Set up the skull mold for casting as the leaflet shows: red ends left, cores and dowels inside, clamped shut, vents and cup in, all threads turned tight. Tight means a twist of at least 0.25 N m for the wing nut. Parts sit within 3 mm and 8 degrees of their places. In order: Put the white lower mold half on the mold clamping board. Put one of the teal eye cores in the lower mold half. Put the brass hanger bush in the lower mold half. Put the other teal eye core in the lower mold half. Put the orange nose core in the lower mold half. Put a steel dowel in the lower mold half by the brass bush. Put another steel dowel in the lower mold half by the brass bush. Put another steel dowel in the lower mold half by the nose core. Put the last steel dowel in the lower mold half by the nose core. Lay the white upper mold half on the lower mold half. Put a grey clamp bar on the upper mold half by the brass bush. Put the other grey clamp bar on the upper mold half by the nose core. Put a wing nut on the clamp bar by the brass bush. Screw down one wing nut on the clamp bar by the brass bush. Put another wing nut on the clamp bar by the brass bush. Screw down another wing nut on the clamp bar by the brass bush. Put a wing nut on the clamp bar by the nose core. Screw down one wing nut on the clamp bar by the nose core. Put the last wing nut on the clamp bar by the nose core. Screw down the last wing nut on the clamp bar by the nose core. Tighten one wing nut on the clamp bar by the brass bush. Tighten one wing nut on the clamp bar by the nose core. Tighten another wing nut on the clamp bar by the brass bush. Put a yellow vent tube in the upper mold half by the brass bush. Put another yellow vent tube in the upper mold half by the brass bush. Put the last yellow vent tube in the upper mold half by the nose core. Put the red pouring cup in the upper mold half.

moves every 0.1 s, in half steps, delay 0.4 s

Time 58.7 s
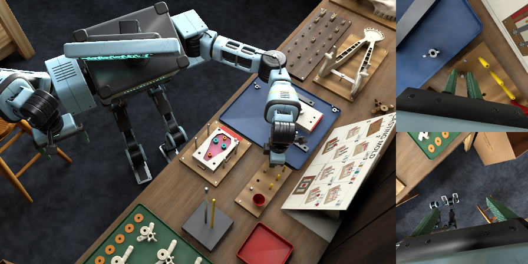C559 R399732375501600499411501455110e332693411 L566794392500600500492500400022e567747469

L500498500
L500482500
L496466501
L476456513e504478509
L453456530e510474527
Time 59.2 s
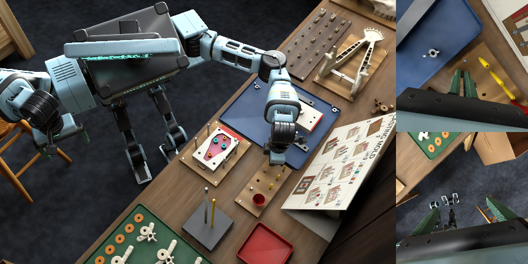C559 R399732375501600499411501455110e332693411 L566793392500600500492500400009e567747469

L434458547
L420458554
L411470562
L407474563
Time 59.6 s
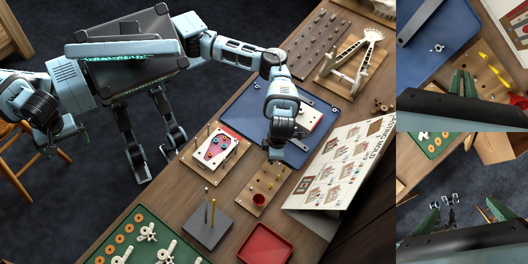C559 R399732375501600499411501455110e332694411 L559784396501600500492500400009e568743471

L405482563e506488519
L405490563e505490513
L407504561e499494506
L414516557e500498502
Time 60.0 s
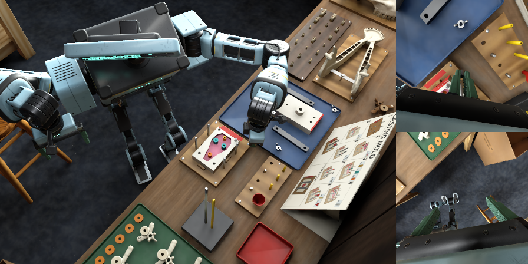C559 R399732375501600499411501455110e332693411 L540778409501600499492499400009e571741478

L434520545
L455518528
L478510513
hold
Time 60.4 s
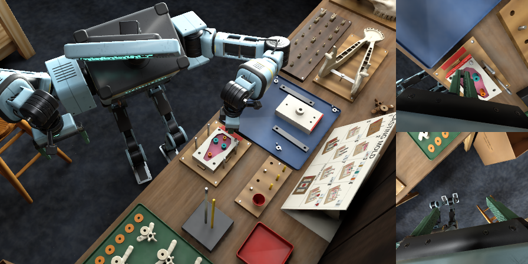C559 R399732375501600499411501455110e332694411 L523779421501600500492500400009e571739480

hold
L500500500
hold
L500506500
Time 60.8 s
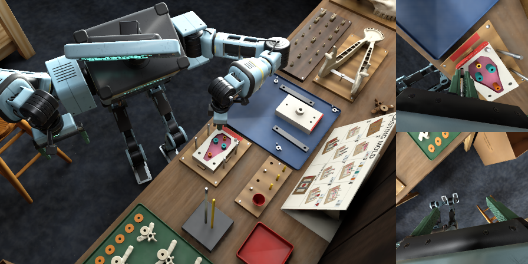C559 R399732375501600499411501455110e332693411 L517781425500600500492500400009e571740479

L498510500498500500500
L498512500
L500512500
L500512500
L500510500
L500510500
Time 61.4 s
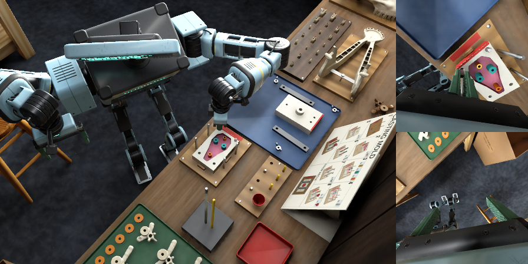C559 R399732375501600499411501455110e332693411 L517783425500600499492499400009e571741479

L500512500
L500512500
L500512500
L500510500
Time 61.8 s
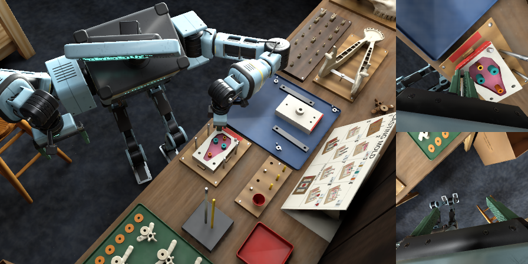C559 R399732375501600499411501455110e332693411 L517785425500600499492499400009e571742480

hold
hold
L500500500
hold
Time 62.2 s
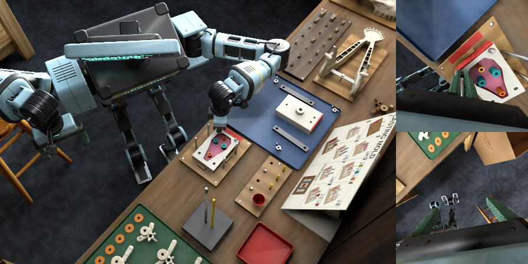C559 R399732375501600499411501455110e332693411 L517787425500600499492499400009e572743480

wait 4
L500500500500500500510
hold
hold
hold
L500496500
